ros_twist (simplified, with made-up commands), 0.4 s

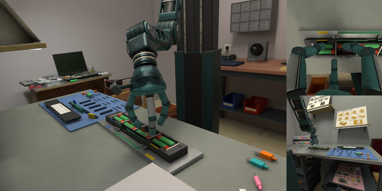R 558 187 926, 0 0 -100, -70 -71 0, 51, tips 0 -34 152, 29 17 152, -30 17 152. Base. Camera 943 507 1161, -72 -63 -29, -64 77 -8

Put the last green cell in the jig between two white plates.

twist: {linear: {x: -0.086, y: -0.243, z: 0.013}, angular: {x: -0.01, y: 0.00, z: 0.02}}
gripper: {position: 0.051}
thumb: {thumb_x: 0.000, thumb_y: 0.000, thumb_z: 0.000}
index: {index_x: 0.000, index_y: 0.000, index_z: 0.000}
middle: {middle_x: 0.000, middle_y: 0.000, middle_z: 0.000}
cmd_vel: {linear: {x: 0.000, y: 0.000}, angular: {z: 0.000}}
